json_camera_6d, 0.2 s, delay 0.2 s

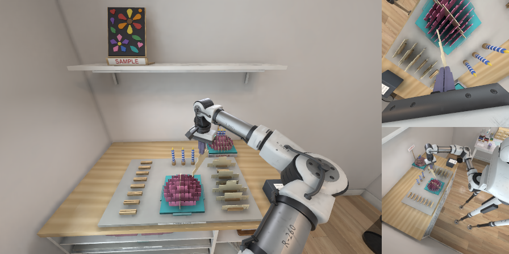R 53 117 614, 1 87 50, -86 -24 44, 0. Base. Camera 620, 0 -87 -49
{"arm": {"position": [0.053, 0.117, 0.614], "rotation": [-0.502, 0.435, -0.747, -0.865, -0.242, 0.440], "gripper": 0.000}, "base": [0.000, 0.000, 0.000]}

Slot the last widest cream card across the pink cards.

{"arm": {"position": [-0.017, 0.155, 0.560], "rotation": [-0.037, 0.489, -0.872, -0.999, -0.016, 0.034], "gripper": 0.000}, "base": [0.000, 0.000, 0.000]}
